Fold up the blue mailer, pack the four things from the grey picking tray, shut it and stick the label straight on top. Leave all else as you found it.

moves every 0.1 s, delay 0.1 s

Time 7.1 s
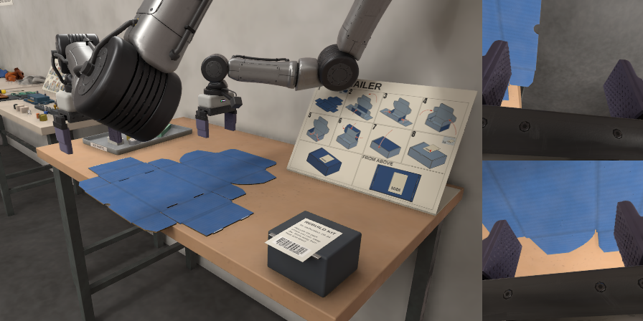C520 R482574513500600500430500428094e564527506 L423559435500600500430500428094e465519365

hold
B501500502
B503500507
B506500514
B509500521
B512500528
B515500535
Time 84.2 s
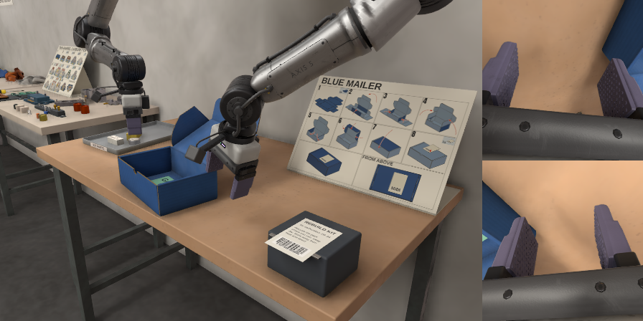C520 R420575523500600500471500596058e373506586 L492575424481595526443468576080e563481394

R488503534500481500500
R488503534500480500500
R489503534500480500500
R489503535500480500500
R489503535501481500500
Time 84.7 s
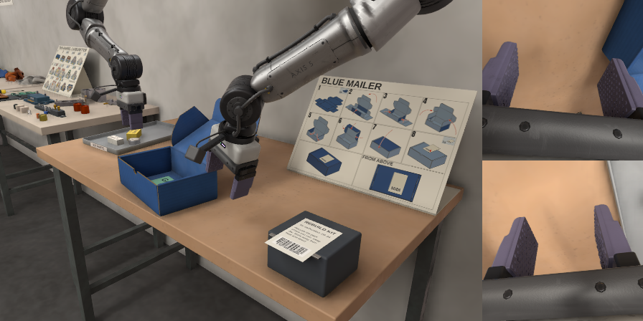C520 R413577541500600499439500579058e366491596 L492575424481595526443468576080e563481394

R488503535501481500500
R488502535500480500500
R489502535500480500500
R489503535500480500500
R489503534500481500500
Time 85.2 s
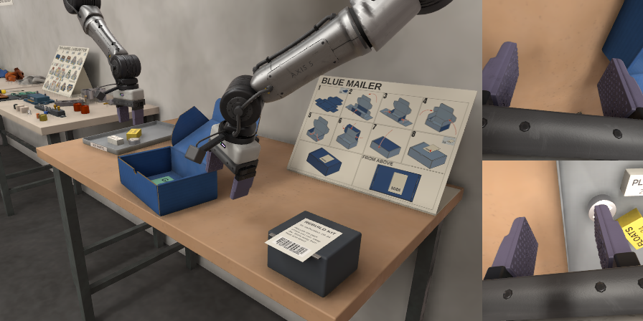C520 R407578560500600500415500552058e363478603 L492575425481595526443468576080e563481394

R489503535500481500500
R489503535500480500500
R489503535500480500500
R489502534500480500500
R490502532501482500500
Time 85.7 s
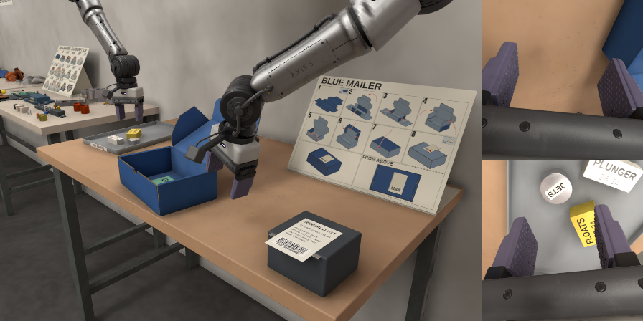C520 R402579576500600500402500521058e362468607 L492575425481595526443468576080e563481394

R494501520501489500500
R497501507500496500500
hold
hold
R500516511500500500497
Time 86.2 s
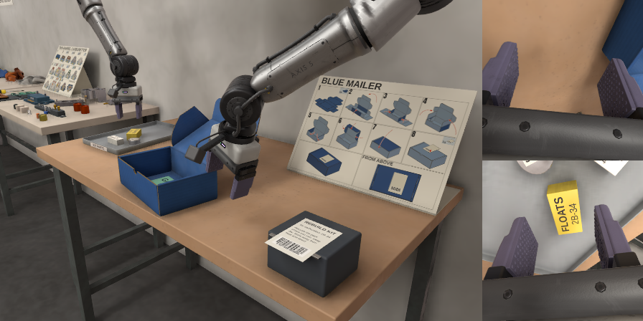C520 R398580587500600500400500500058e362464608 L492575424481595526443468576080e563481394

R500531521
R501535520
R500531512500499500500
R499528505500499500497
R500525501
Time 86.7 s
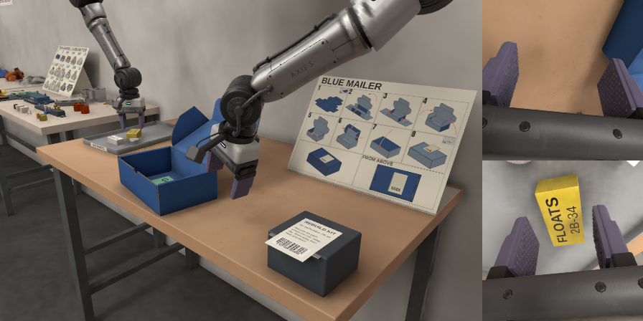C520 R398593594500600500400500500055e365474607 L492575425481595526443468576080e563481394

R500515500501500500497
hold
R499500501500500500497
hold
R500500500500500500497
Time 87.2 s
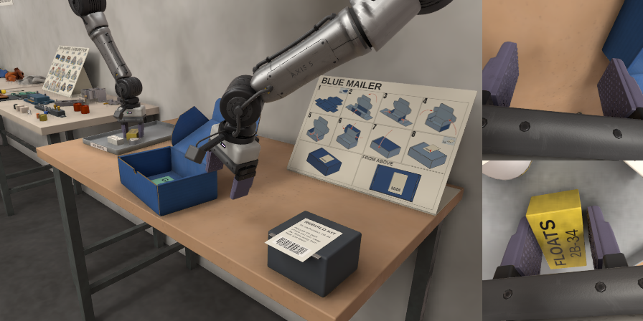C520 R398600594500600500400500499046e366479605 L492575425481595526443468576080e563481394

hold
R500500500500500500497
hold
R500500500500500500497
hold
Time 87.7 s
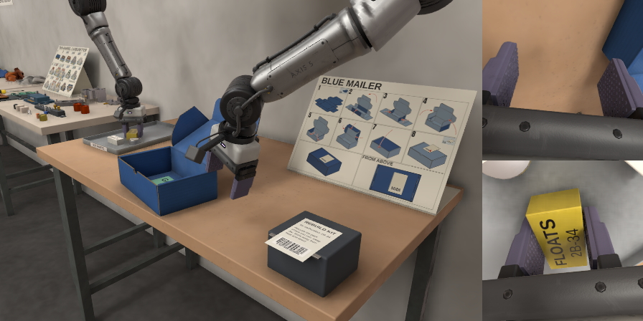C520 R398600595500600500400500499040e366479605 L492575425481595526443468576080e563481394

hold
hold
hold
R500481500
R501463497500501500500
R503458487500503500500
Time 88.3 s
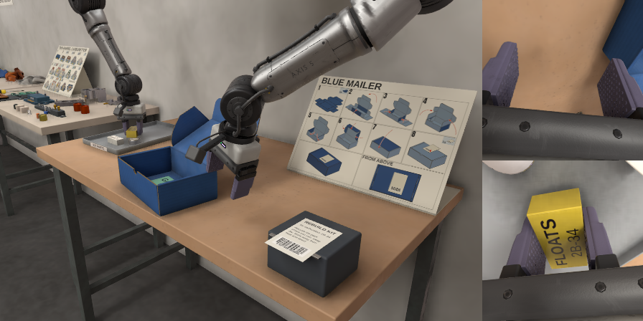C520 R398598594500600500400500499038e366477606 L492575424481595525443468576080e563481394

R508466472500505500500
R512478457500508500500
R514488448500510500500
R515492444500510500500
R516493444500510500500
